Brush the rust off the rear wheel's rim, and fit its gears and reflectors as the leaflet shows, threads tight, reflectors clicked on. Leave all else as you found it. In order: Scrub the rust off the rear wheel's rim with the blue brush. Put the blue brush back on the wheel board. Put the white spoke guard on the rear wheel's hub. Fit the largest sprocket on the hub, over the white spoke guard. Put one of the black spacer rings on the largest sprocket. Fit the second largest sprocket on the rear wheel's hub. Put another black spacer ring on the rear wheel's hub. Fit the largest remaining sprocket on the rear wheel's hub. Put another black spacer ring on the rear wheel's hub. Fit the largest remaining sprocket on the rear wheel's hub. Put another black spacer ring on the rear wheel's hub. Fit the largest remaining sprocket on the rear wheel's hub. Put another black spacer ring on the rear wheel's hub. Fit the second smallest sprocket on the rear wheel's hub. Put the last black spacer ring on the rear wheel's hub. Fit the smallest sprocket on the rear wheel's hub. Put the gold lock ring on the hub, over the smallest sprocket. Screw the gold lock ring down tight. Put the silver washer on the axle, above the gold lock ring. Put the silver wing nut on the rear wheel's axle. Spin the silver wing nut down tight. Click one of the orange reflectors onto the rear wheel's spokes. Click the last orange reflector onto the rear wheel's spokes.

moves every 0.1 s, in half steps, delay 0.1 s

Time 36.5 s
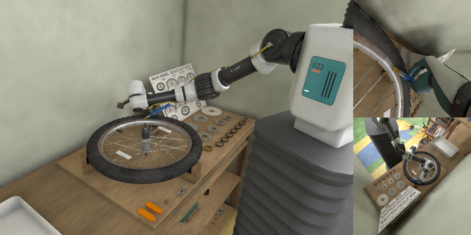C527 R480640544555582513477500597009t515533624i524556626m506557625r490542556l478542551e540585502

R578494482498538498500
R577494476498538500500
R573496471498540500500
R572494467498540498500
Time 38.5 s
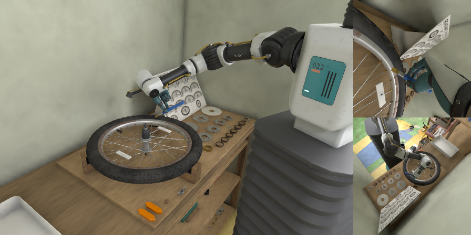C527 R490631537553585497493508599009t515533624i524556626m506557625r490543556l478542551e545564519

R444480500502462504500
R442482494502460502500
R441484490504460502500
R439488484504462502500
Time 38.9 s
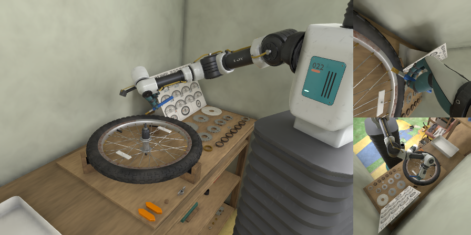C527 R477628538550586512466508594009t515533624i524556626m506557625r490543556l478542551e542574512

R438492478504462502500
R436496476506460503500
R434500473506462505500
R431504471504462504500
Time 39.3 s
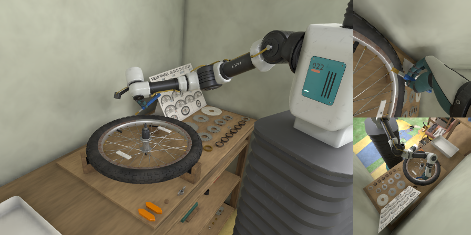C527 R463627535544586527441504581009t515533624i524556626m506557625r490543556l478542551e538582502

R429508471504462504500
R428512473506460505500
R432512475506460503500
R434512475506462501500
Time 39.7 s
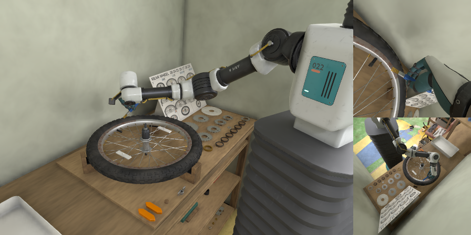C527 R447630530533585540421501562009t515533624i524556626m506557625r490542556l478542551e531586490

R438514476508462499500
R444516476508462499500
R464520482506472499500t504523492i497486494
R481522490504484500500
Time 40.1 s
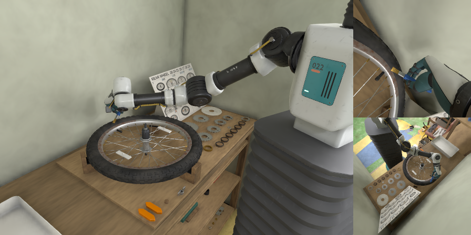C527 R434633526523582552408500539009t515533624i524556626m506557625r490543556l478542551e526586481

R494514495
R500502498
hold
R504496498t504522492
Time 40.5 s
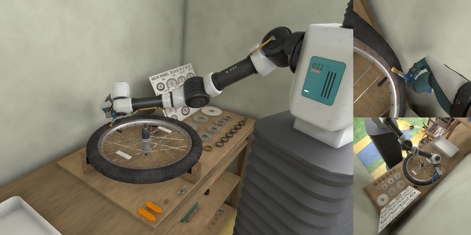C527 R432636525520582554406500535009t516533625i524556626m506557625r490543556l478542551e524586478

hold
Ri497487495m500491496
Rt503521493
hold
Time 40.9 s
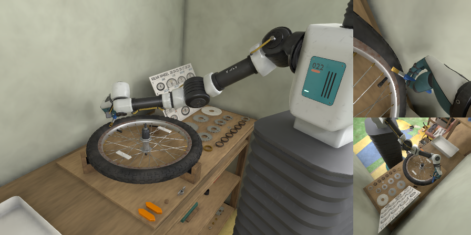C527 R432636525520582554406500535009t516533625i524556626m506557625r490543556l478542551e525586479

hold
R491496473500486500500
R477496445500470500500t502520493i498488495m500493496
R473496433500462500500t502519493
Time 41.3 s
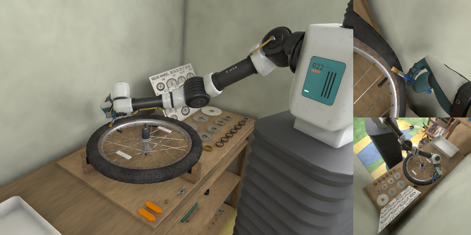C527 R430636522516582555404500529009t516533625i523556626m506557625r490542556l478542551e525587478

R476494437500464500500
R480496440500464500500m499493497
R482496436500462500500t503522492i497488495m499492497
R486496436500464500500t503523491i497487494m499491496
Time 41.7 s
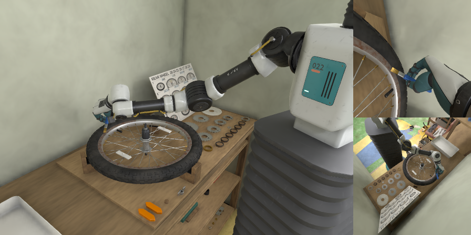C527 R424636509501582558400500502009t516533624i524556625m507557625r490542556l478542551e528590477

R490496435498464502500
R494500435498464502500
R500506444500468500500t503523491
R502514480500490500500t504525491i497486494m498490495
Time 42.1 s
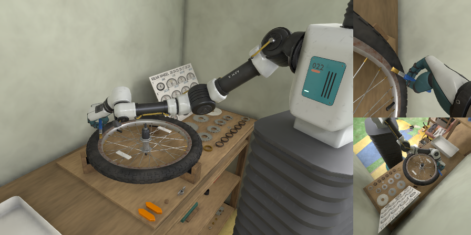C527 R421637495486582556403500476009t516533624i524556625m507557625r490543556l478542551e531594477

R505518527500514500500
R507510555498530500500
R512502565500536500500t504524491
R517496568500538500500
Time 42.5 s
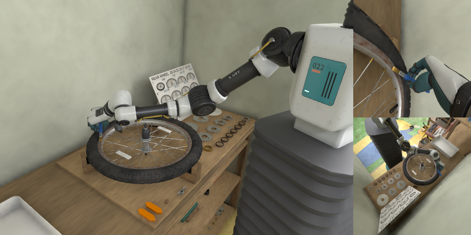C527 R422640501492582556401500487008t516533624i524556625m506557625r490543556l478542551e528592476

R521496566500538500500
R528494565502540500500t504523492i497487495
R532496561502540500500
R536496560502538500500
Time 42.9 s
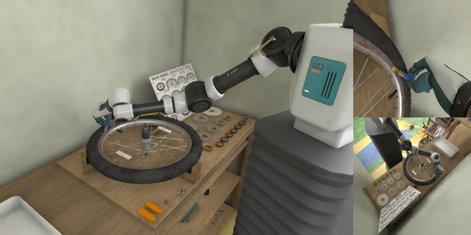C527 R427640515509582556401500515009t516533624i524556625m506557625r490543556l478542551e525588476

R540494558502538500500t503522492
R545494555502538500500m500491495
R549496551500538500500t503521492i497487495
R554496548500538500500
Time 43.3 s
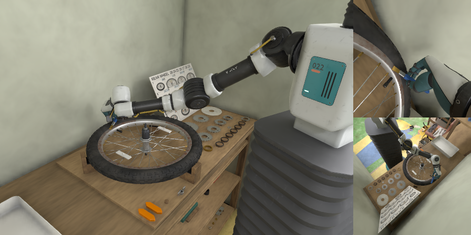C527 R435640527524582552409500542009t516533625i524556625m506557625r490543556l478542551e524586478

R556496544502538500500
R558494540502538498500
R562494538500540498500
R565494533500540500500t503523492
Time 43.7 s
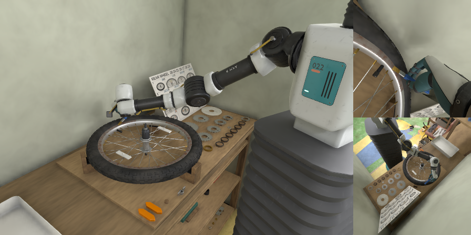C527 R447640537537582543424500565009t516533624i523556626m507557625r490543556l478542551e525585482

R568496527500538500500
R570494523502538498500
R570496519500538498500
R571496513500538498500
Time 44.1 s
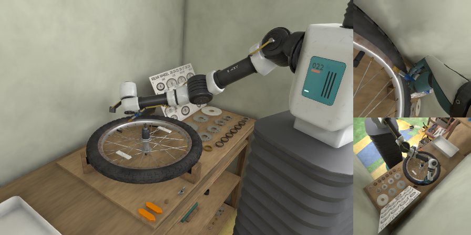C527 R461640542548582531446500584009t516533625i523556626m507557625r490542556l478542551e530586488

R571492509500538498500
R566480503500534498500
R554468499500528500500t503522492i498488495m499491496
R532472497500516500500
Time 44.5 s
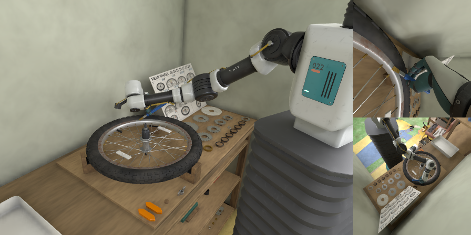C527 R475638543554582518469500595009t516533625i523556626m507557625r490543556l478542551e537585498

R514484497
hold
R502496498500502498500
hold
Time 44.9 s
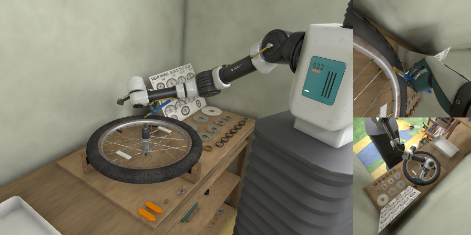C527 R477636543555582515473500596009t516533625i523557626m507557625r490543556l478542551e537584499

hold
hold
hold
R502498498
hold
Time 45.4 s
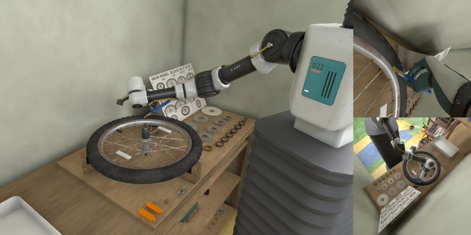C527 R477636543556582515474500597009t516533625i523557626m507557625r490543556l478542551e537585499

hold
hold
R472496495500484502500
R442496492500468502500
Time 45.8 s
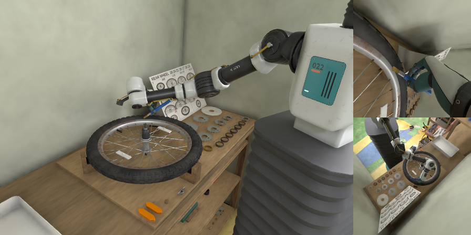C527 R475637543555582517470500595009t516533625i523557626m507557625r490543556l478542551e536585497

R431496487500460500500
R429496483502458500500
R432496479502458500500t502521492
R434496475500460500500
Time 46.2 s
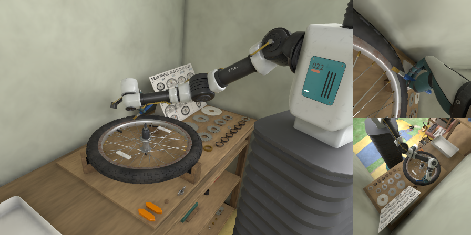C527 R459637541548582532444500583009t516533625i523556626m507557625r490543556l478542551e529585488

R437496472500460502500
R439496466500458502500
R441496462500458502500t502522492
R444494458500460502500
